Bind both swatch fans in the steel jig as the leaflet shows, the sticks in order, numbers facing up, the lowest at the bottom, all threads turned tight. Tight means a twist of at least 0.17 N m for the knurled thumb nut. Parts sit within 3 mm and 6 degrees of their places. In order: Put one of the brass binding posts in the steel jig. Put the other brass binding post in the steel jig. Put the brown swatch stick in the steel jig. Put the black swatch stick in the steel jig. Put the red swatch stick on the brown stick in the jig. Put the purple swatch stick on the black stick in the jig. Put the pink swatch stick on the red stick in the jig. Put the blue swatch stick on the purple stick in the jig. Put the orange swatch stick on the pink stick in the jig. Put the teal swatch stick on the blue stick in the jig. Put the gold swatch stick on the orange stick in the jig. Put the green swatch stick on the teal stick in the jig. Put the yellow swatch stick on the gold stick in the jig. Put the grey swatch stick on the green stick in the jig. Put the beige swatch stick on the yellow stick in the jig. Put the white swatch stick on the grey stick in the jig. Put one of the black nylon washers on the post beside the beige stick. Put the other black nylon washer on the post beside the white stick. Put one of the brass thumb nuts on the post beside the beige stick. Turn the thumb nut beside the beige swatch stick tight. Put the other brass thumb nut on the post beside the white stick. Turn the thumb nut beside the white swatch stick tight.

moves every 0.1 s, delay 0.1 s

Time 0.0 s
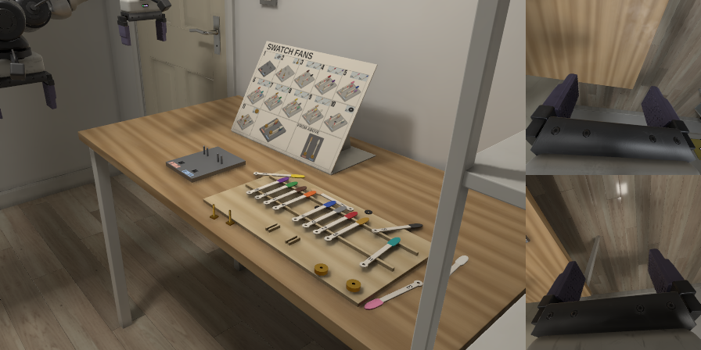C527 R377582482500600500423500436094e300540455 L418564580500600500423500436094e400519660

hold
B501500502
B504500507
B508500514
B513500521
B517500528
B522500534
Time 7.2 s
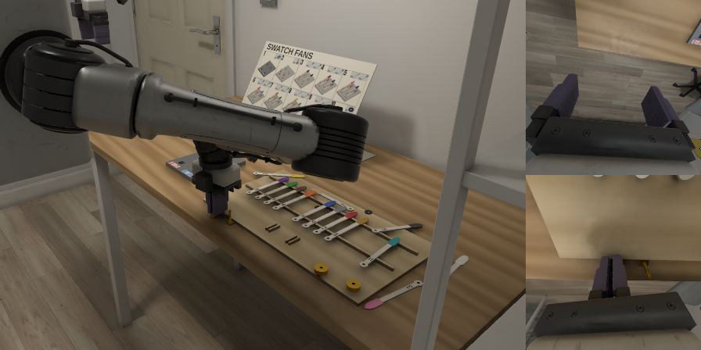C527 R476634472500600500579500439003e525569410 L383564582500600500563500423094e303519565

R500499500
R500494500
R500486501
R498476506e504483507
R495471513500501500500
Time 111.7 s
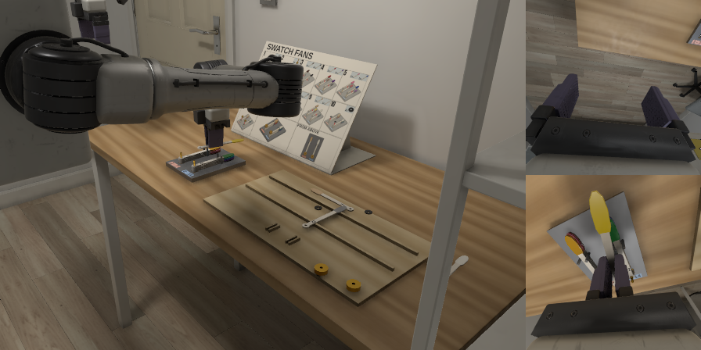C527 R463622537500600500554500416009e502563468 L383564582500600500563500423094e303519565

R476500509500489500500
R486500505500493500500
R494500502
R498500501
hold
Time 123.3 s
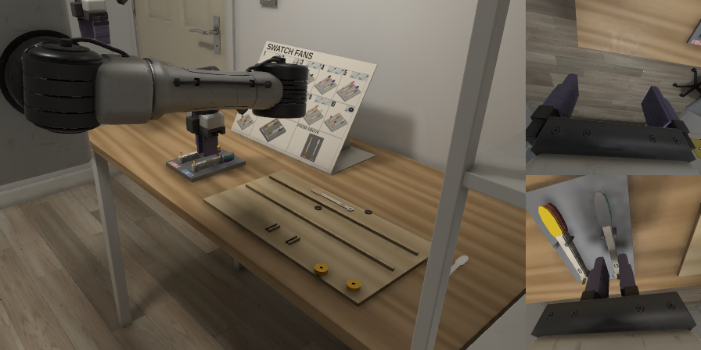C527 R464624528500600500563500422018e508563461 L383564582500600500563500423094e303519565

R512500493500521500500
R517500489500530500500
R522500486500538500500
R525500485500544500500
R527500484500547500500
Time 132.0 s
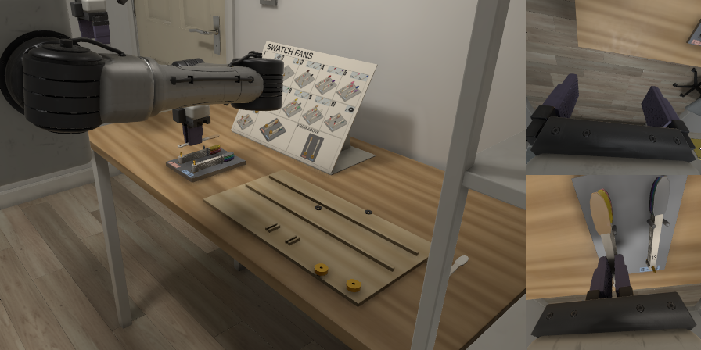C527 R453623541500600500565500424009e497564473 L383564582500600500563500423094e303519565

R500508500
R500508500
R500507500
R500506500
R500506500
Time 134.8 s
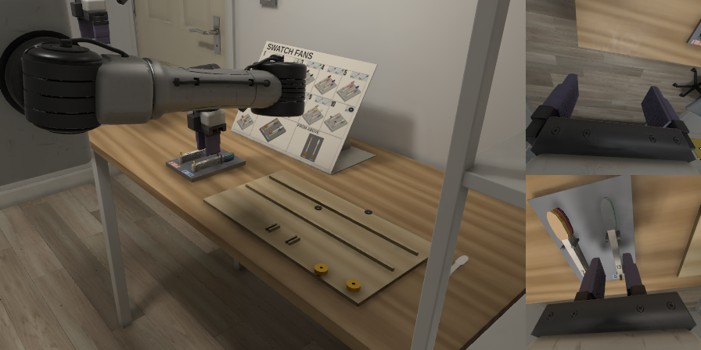C527 R470623526501600501564500423029e513562454 L383564582500600500563500423094e303519565

R547500454500502500500
R548500454499502500500
R548500454499502500500
R548500453500502500500
R547500453500502500500
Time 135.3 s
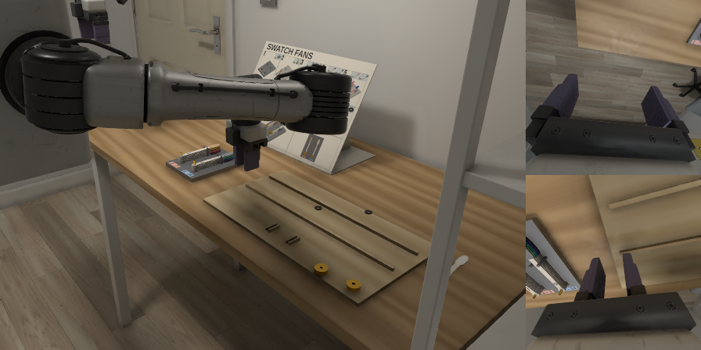C527 R495623502501600501561500421029e525559424 L383564582500600500563500423094e303519565

R547500454
R548500455499502500500e503492450
R548501454e500492450
R548500454500502500500e497494451
R548501453500502500500e495495454
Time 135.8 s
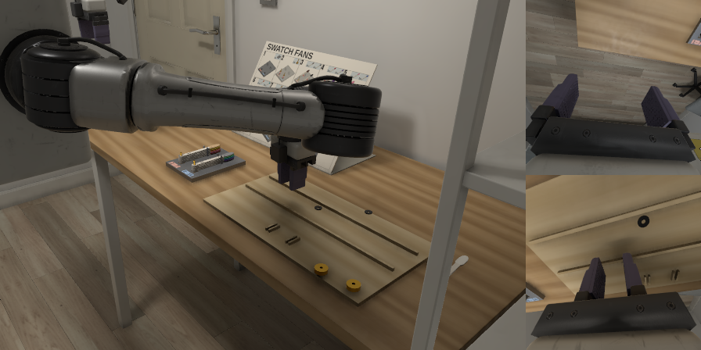C527 R521623478500600500558500419029e527556396 L383564582500600500563500423094e303519565

R547500454500502500500e494493460
R547500454500502499500
R548499454500502499500
R548500454500502500500
R548500454500502500500
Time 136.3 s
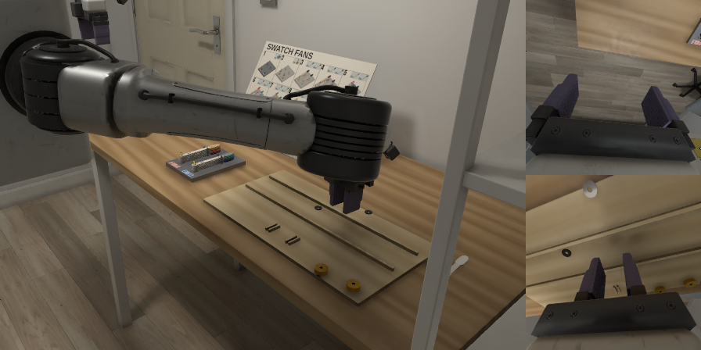C527 R544623456501600501556500417029e524554380 L383564582500600500563500423094e303519565

R547500454499502499500
R547501454499502499500
R546503456500502500500
R542509460500502500500e498501497
R535518466500502499500
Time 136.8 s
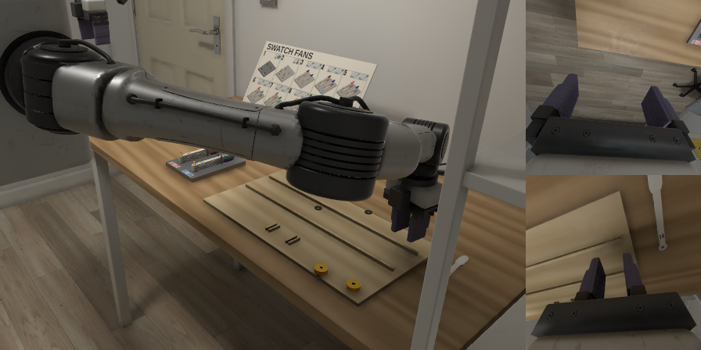C527 R573624430500600501552501415029e521555371 L383564582500600500563500423094e303519565

R526521476
R516520485
R508513493
hold
R501501500
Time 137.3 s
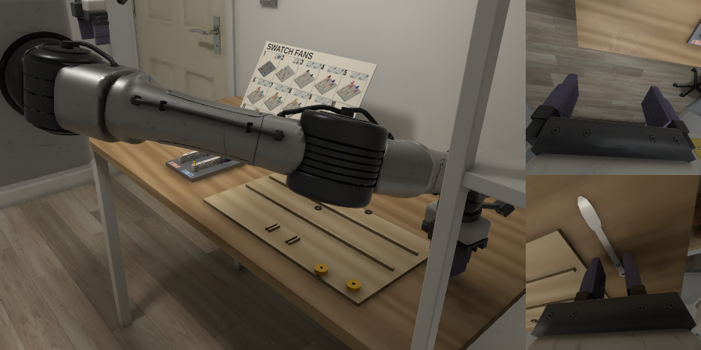C527 R583633421501600501551500414029e522558373 L383564582500600500563500423094e303519565

hold
hold
R499503500
R500505500
R500508501
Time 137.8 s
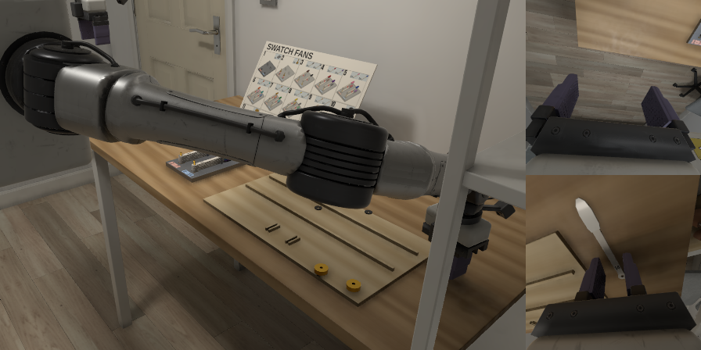C527 R583634421501600501551500414029e522559374 L383564582500600500563500423094e303519565

R501510502499501501500
R501509501
R501505500500501500471
R500502500
hold
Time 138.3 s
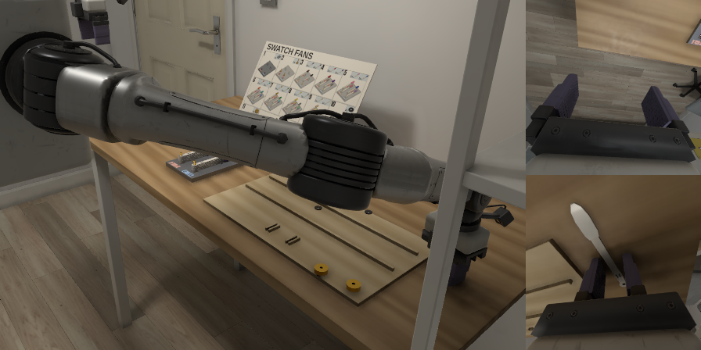C527 R583637421501600500550500413029e522560376 L383564582500600500563500423094e303519565

hold
hold
hold
hold
hold
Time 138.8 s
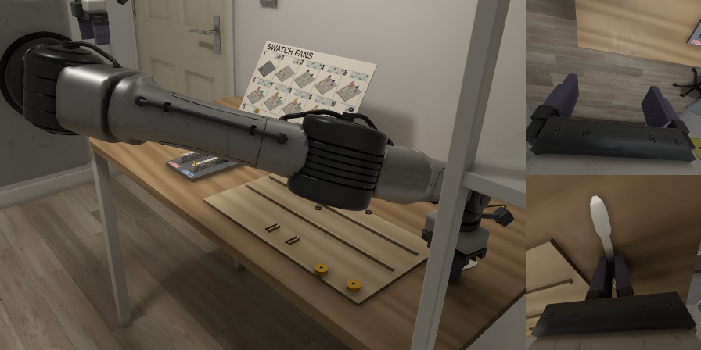C527 R583637421501600500550500413009e522560376 L383564582500600500563500423094e303519565

R500499499
R500494499
R499486500
R496474504
R492466509500499500500
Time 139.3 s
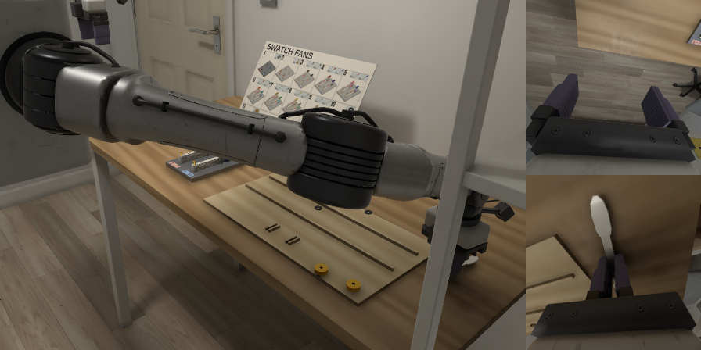C527 R582631422501600500550500413009e522558373 L383564582500600500563500423094e303519565

R484470517
R474479524
R464490533500499501500
R457497540500498501500e502496504
R454500544e504495510
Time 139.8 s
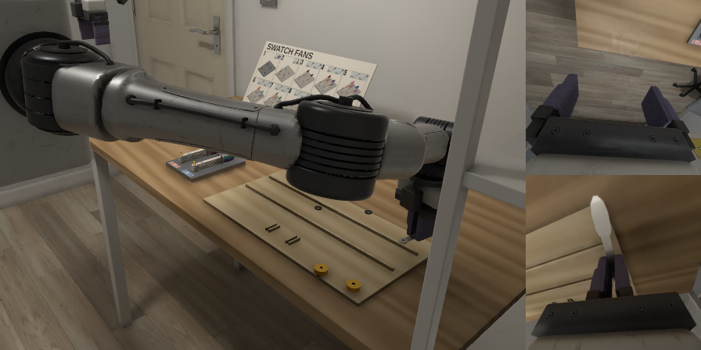C527 R567622435501600500552499415009e521554371 L383564582500600500563500423094e303519565

R453500546500498500500
R452501545500498501500
R452501545500498501500
R452500545501498500500
R452500546501498500500
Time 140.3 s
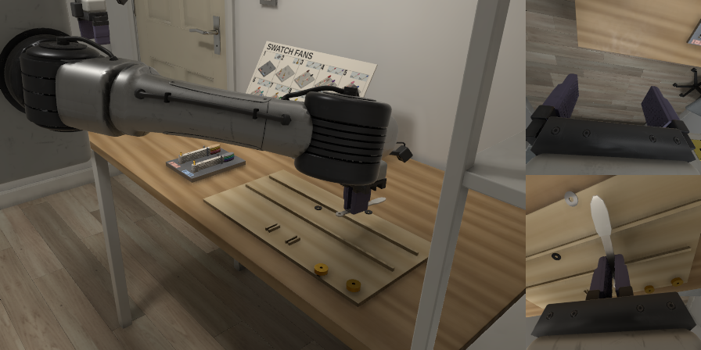C527 R541622459501600500555499416009e525554381 L383564582500600500563500423094e303519565

R452500545500498501500e508502535
R452500545500498501500e508500542
R452499545500498500500
R452499545500498500500
R452499545
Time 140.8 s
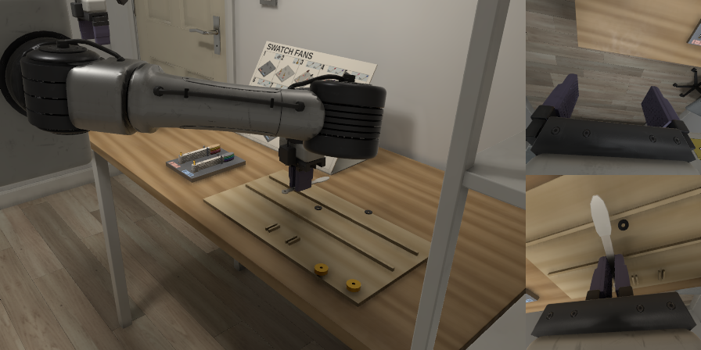C527 R515621482501600500558499418009e528556404 L383564582500600500563500423094e303519565

R453501545500498501500
R453501545
R453500545501498500500
R452499545501498500500
R452500545500498500500e483503556
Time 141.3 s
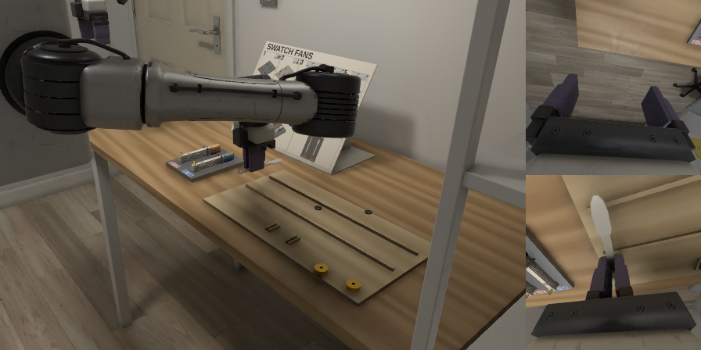C527 R490622505500600500560500420009e523559432 L383564582500600500563500423094e303519565

R453500544500498500500e479501556
R455500542500498500500
R461500536
R469500529501499501500
R479500519
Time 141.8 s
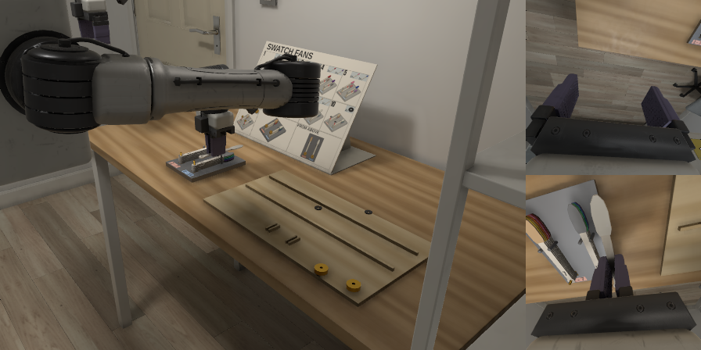C527 R467622525500600500562500422009e511561457 L383564582500600500563500423094e303519565

R488500511500499500500
R495500505
hold
hold
hold
R500503500501499500500
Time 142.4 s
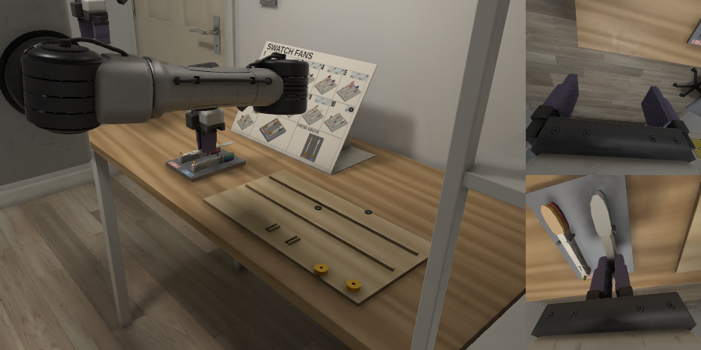C527 R464622528500600500563500422009e508561461 L383564582500600500563500423094e303519565

R501507501
R501509500500499500500
R500509500
R500508500
R500507500
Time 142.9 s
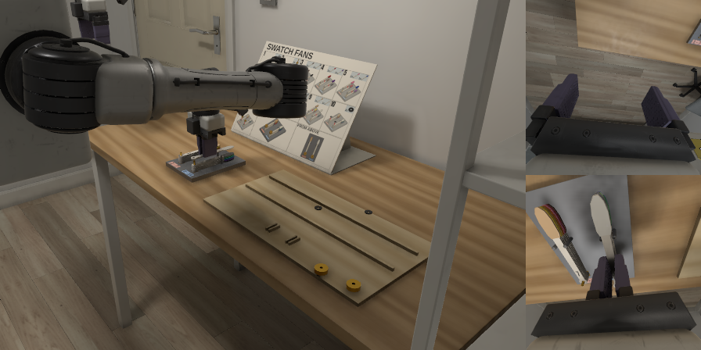C527 R464626528500600500564500423009e508564461 L383564582500600500563500423094e303519565

R500506500
R500506500
R500506500
R500505500
R500503500
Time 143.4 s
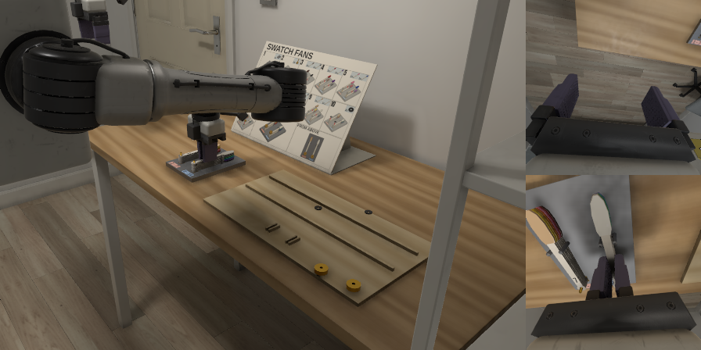C527 R464629528500600500564500423009e507565461 L383564582500600500563500423094e303519565

hold
hold
R500500500500500500510
R500500500500500500509
hold
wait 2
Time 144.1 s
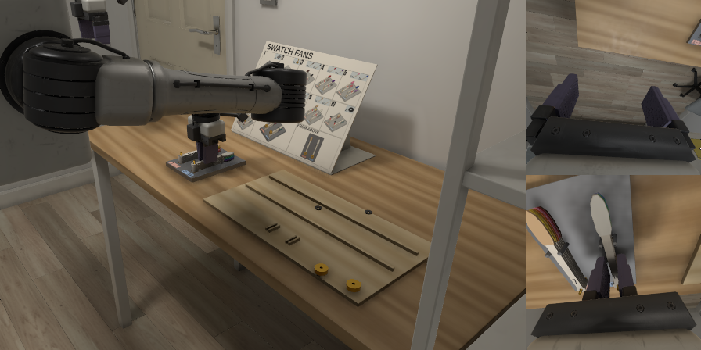C527 R464629528500600500564500423018e507566461 L383564582500600500563500423094e303519565

R500495500
R500489500
R500486500
R501486500
R504490497
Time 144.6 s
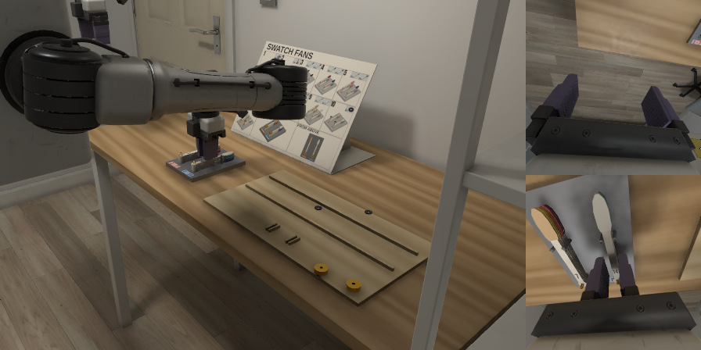C527 R464625528500600500564500423018e508563461 L383564582500600500563500423094e303519565

R510496491500500500507
R520500483
R530501474
R541500465
R549500459
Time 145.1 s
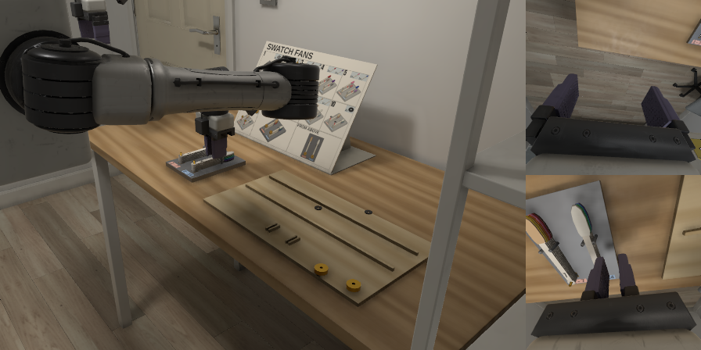C527 R474623520500600501564501423025e516561448 L383564582500600500563500423094e303519565

R553500455
R554500454
R554500454
R554501454
R553501455
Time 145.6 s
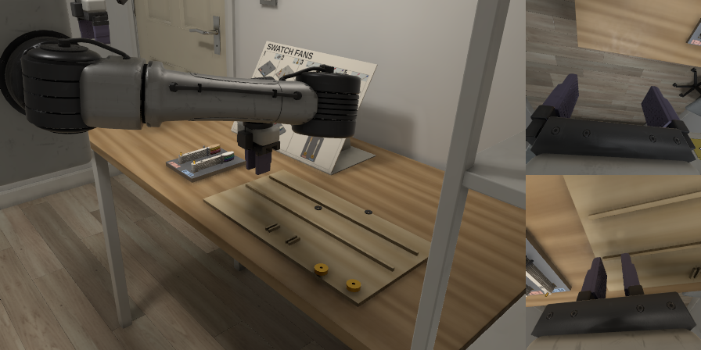C527 R503623497500600501564501423025e526558417 L383564582500600500563500423094e303519565

R551502456
R544509462e500498462
R535516470e499500475
R523518480e498505485
R514514488e499504491
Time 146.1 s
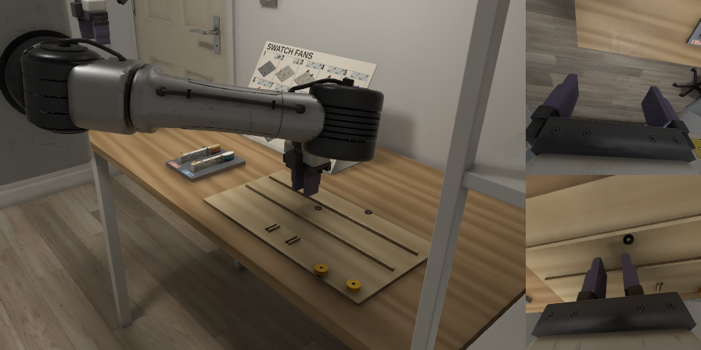C527 R526628478500600501564501423025e527558399 L383564582500600500563500423094e303519565

R507508495e499504496
R503503498e500501500
Re500500501
hold
R499500500500499500500
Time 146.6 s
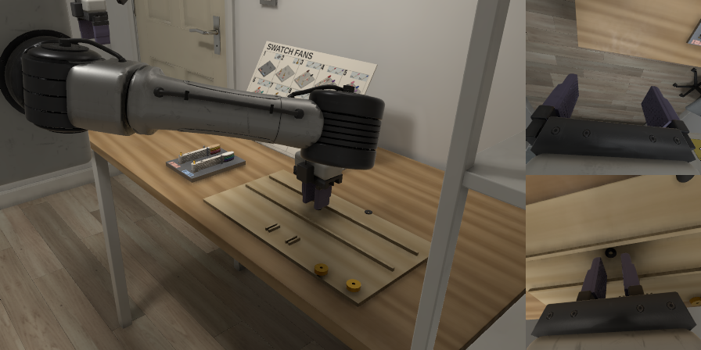C527 R529631476500600500564500423025e527559398 L383564582500600500563500423094e303519565

hold
hold
R500502501499500500500
R499505501
R499509501
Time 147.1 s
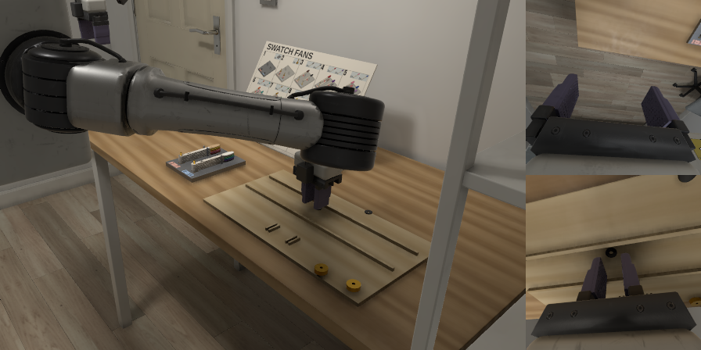C527 R529631476500600500565500424025e527559399 L383564582500600500563500423094e303519565

R500511500
R500509500
R500505500500500499489
hold
hold
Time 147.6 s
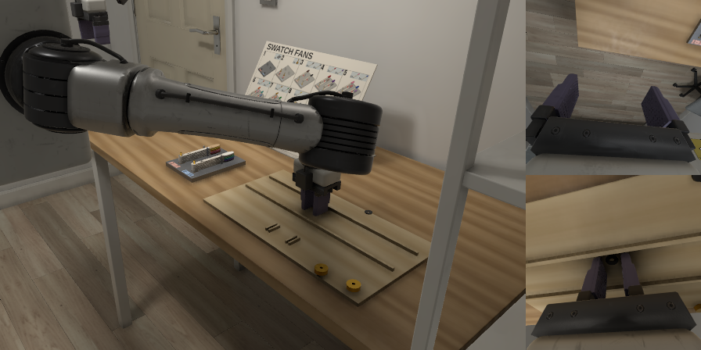C527 R529635476501600500565499424025e527561399 L383564582500600500563500423094e303519565

hold
hold
hold
R500500500
R499495500
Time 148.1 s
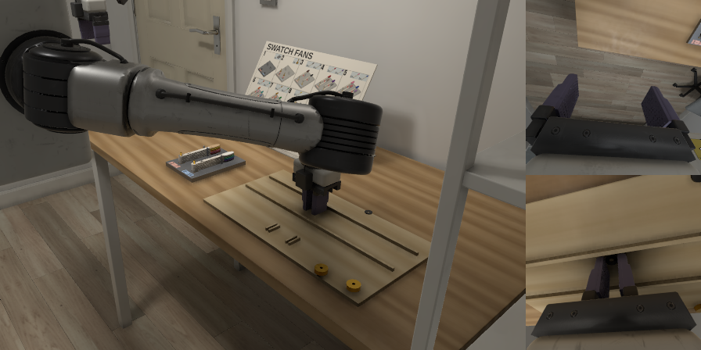C527 R529635476500600500565499424016e527561399 L383564582500600500563500423094e303519565

R499487501
R496477503
R491472507
R481478513
R471487520
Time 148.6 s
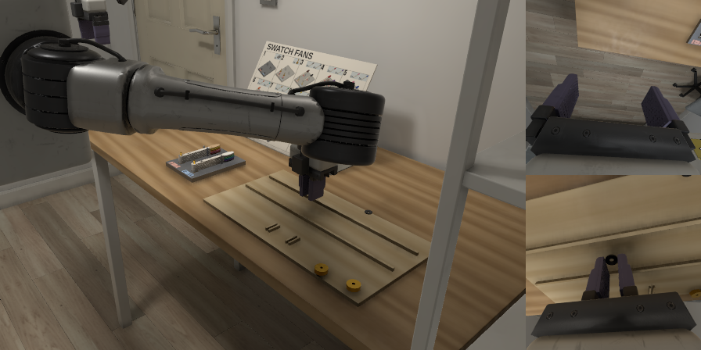C527 R526625478501600500565499424016e527557399 L383564582500600500563500423094e303519565

R460495527
R453499533e500501538
R450501536500500501500
R449500536
R447500536
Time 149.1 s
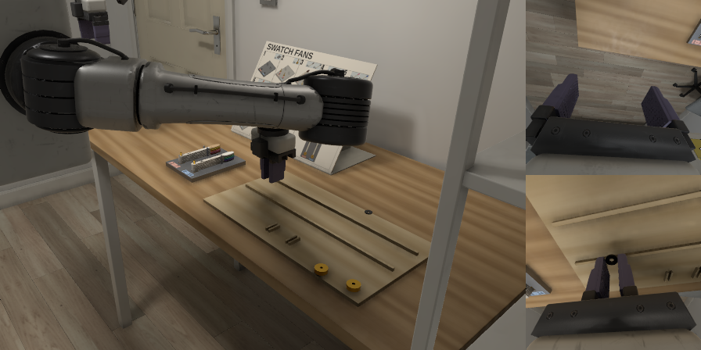C527 R503624493500600500565500424016e527557415 L383564582500600500563500423094e303519565

R447500536
R447500537501499500500
R448500537
R448500537
R448500536
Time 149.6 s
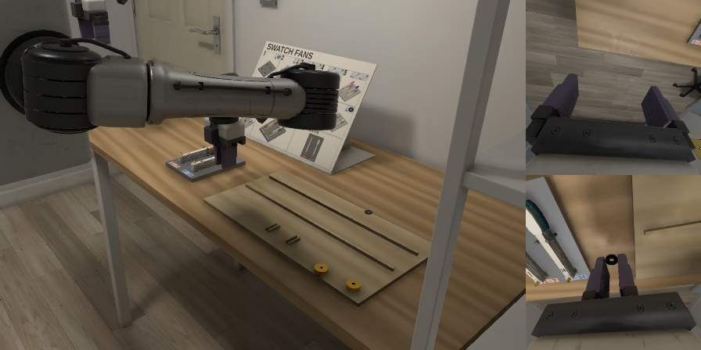C527 R472624514500600500565500424016e517562447 L383564582500600500563500423094e303519565

R448500536
R450500534
R457500529
R467500523
R478500516500499500500
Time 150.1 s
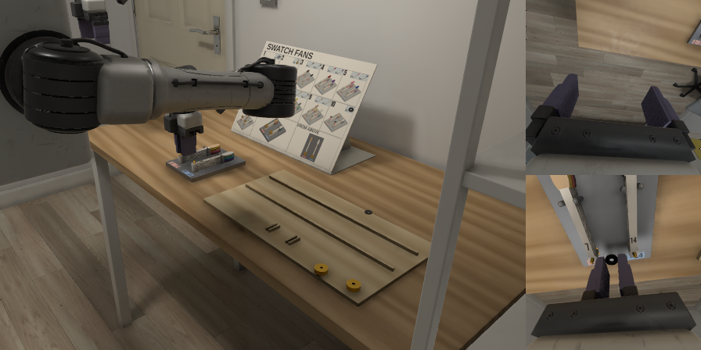C527 R447624529500600500565500424016e501565469 L383564582500600500563500423094e303519565

R486500509
R494500504
hold
R500500500
hold
R500501500
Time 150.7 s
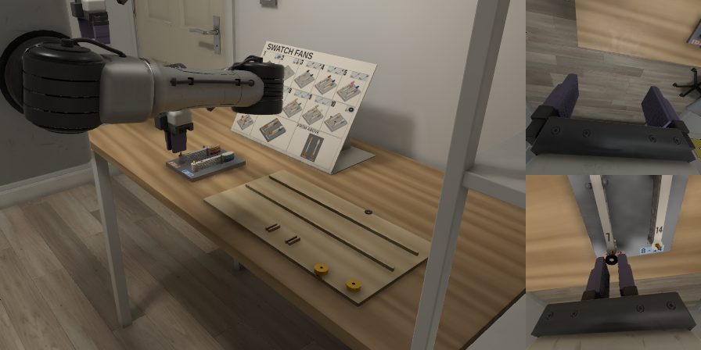C527 R444624532500600500566500425016e497565472 L383564582500600500563500423094e303519565

R500502500500501501500
R500504500
R500504500500501500500
R500505500
R500505500
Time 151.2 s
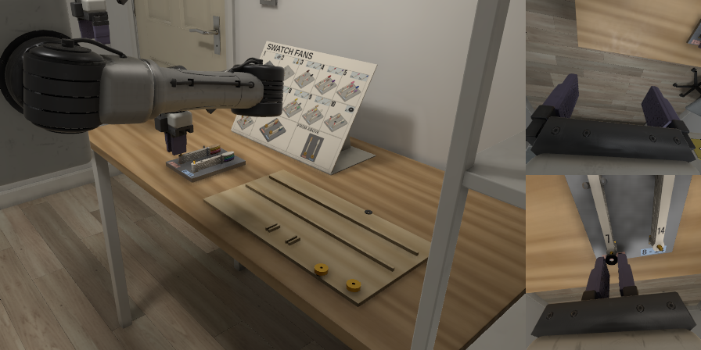C527 R443625532500600500565500424016e497566472 L383564582500600500563500423094e303519565

R500506500
R500507500
R500507500
R500504500
hold
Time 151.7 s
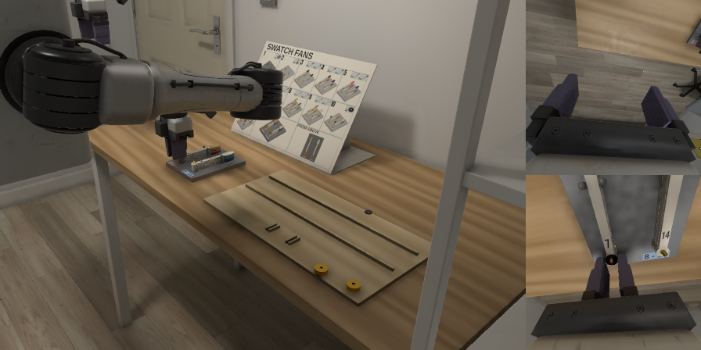C527 R443628532500600500565500424016e497568472 L383564582500600500563500423094e303519565

hold
R500501500500500500508
hold
hold
R500500500
R500497500
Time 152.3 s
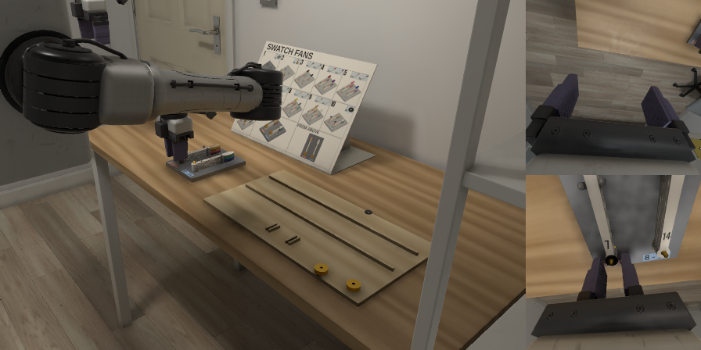C527 R443629532500600500565500424024e497568472 L383564582500600500563500423094e303519565

R500492500
R501488500
R501487500
R503490499
R506495497
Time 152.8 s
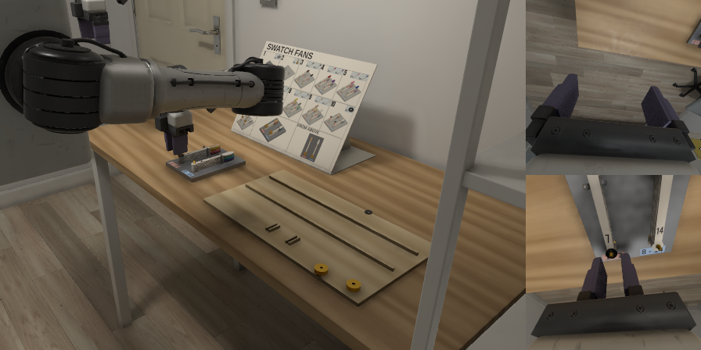C527 R444624532500600500565500424024e498565471 L383564582500600500563500423094e303519565

R515499492
R525500486
R537500480
R547500476
R553500472
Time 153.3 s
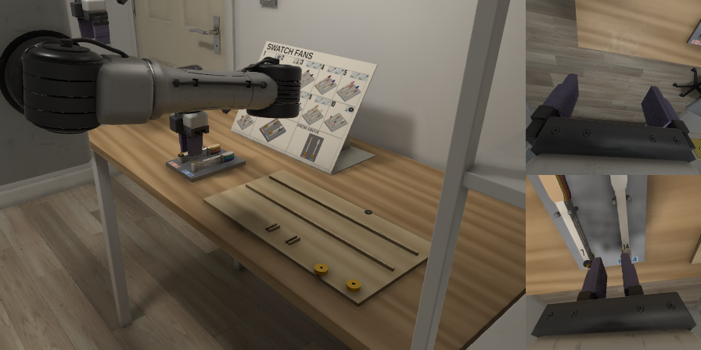C527 R460623524500600500565500424024e508564460 L383564582500600500563500423094e303519565

R556500470
R557500470
R557501470
R556501470
R556500470
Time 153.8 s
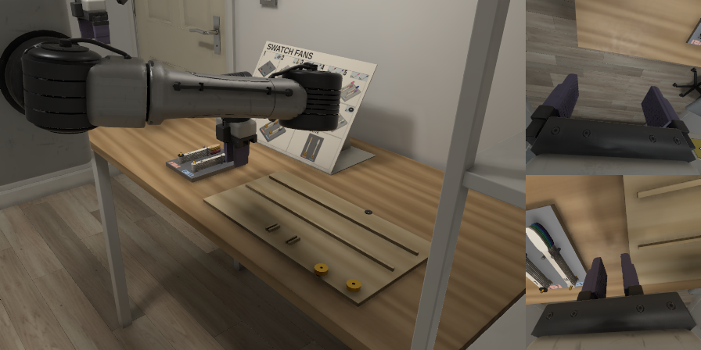C527 R490623509500600500565500424024e522561435 L383564582500600500563500423094e303519565

R556500470e512491458
R557500471
R557500471
R557500470
R556500470
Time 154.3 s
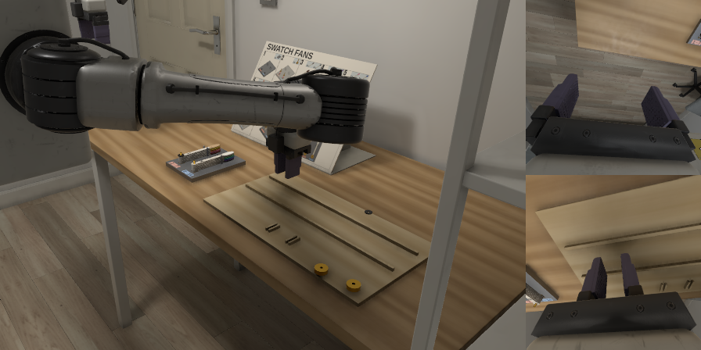C527 R520623494500600500565500424024e527558415 L383564582500600500563500423094e303519565

R556500470
R556500471
R555501471
R550505474
R541513478
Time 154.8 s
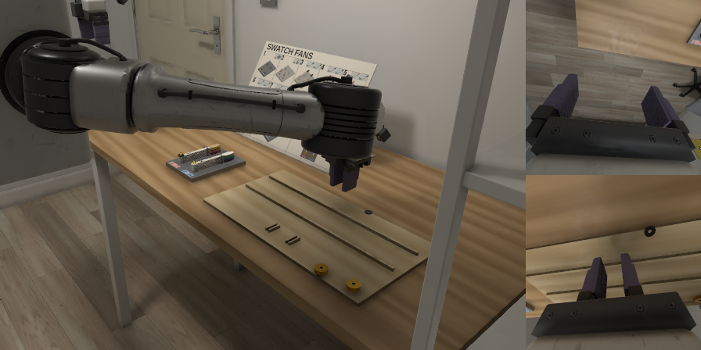C527 R550624479499600500565500424024e527558403 L383564582500600500563500423094e303519565

R530517484
R519517490
R510512496
hold
R500501500
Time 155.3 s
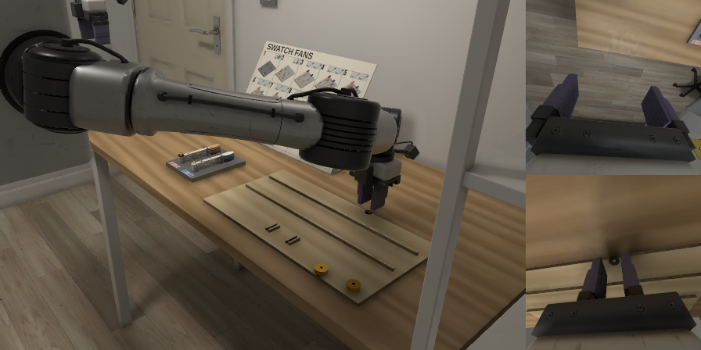C527 R559631474500600500565500424024e527561403 L383564582500600500563500423094e303519565

hold
hold
R500502500
R500505500
R500509500500501500500
R500511500
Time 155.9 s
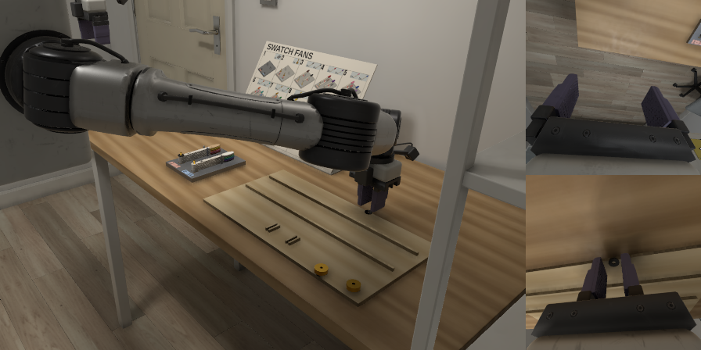C527 R559632474500600500565500424024e527562404 L383564582500600500563500423094e303519565

R500509500
R500504501500500500490
R500501500
R500501500
hold
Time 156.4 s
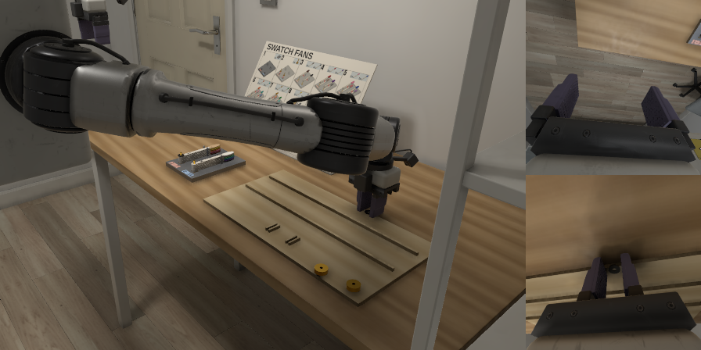C527 R559635474500600500564500423024e527563404 L383564582500600500563500423094e303519565

hold
hold
R499500500
R500494500e501492499
R499487501e501490497
R496477503e501489495
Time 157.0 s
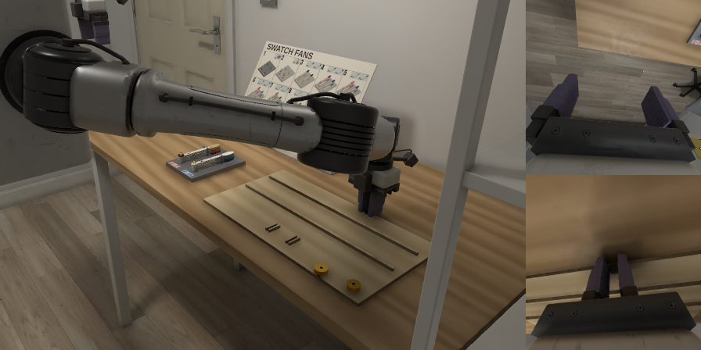C527 R559634474500600500564500423016e527561404 L383564582500600500563500423094e303519565

R489472505e501488494
R477478511e501488497
R465488518
R453496524
R444499528
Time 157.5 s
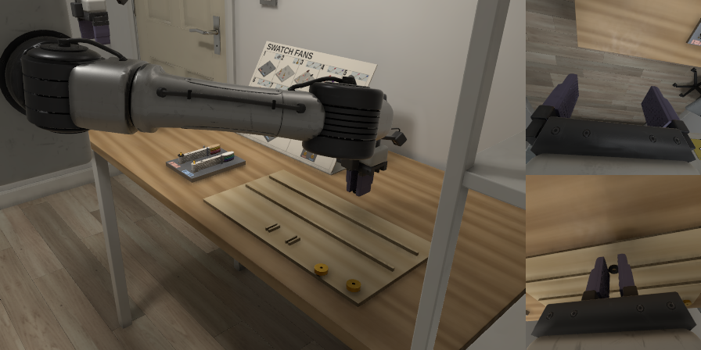C527 R548624480500600500564500423016e527557404 L383564582500600500563500423094e303519565

R439500531
R437500532
R437500532
R437500532e496503537
R436500532500501500500e494502541
